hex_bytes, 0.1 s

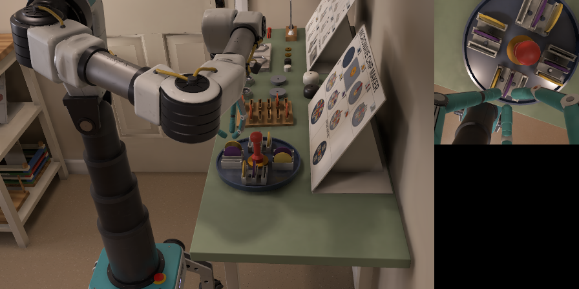R -33 713 1081, 0 100 1, -29 1 -96, 16, tips 0 -15 200, 12 7 199, -12 8 200. Base. Camera 1680, -5 57 82, 100 9 0

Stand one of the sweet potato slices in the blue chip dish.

7D675A7F48138068E4E86800800800800800800800800800800800800
